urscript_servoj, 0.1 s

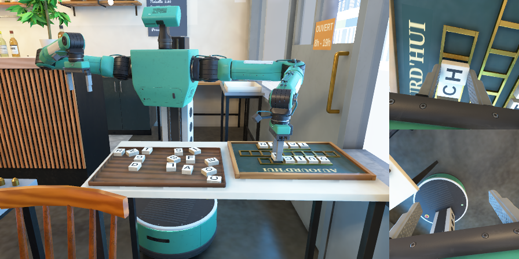R joints 109 70 -84 133 -69 102 -104, 387 -299 255, 0 0 -100, -18 -98 0, 110. L joints 95 89 -105 102 87 -80 -65, 459 592 47, 1 1 -100, -97 -22 -1, 43. Torso joints 565. Base. Camera 1423 530 429, -92 -25 -30, -26 97 -1
servoj([1.9021, 1.2218, -1.4742, 2.3151, -1.2059, 1.7849, -1.8174]) # right
rq_move(0) # right
servoj([1.6521, 1.5587, -1.8285, 1.7752, 1.5269, -1.3887, -1.1258]) # left
rq_move(155) # left
set_torso([0.565])
set_base([0.000, 0.000, 0.0000])

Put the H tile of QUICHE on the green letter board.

servoj([1.6379, 1.5559, -1.8356, 1.7709, 1.5230, -1.3668, -1.1265]) # left
rq_move(176) # left
